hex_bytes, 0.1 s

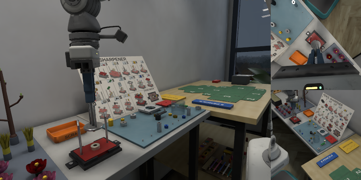R -118 87 392, -1 100 0, 8 0 -100, 7. Camera 245, -1 19 98, 100 5 0

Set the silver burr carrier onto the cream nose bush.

7FD7FE875800800800FF8
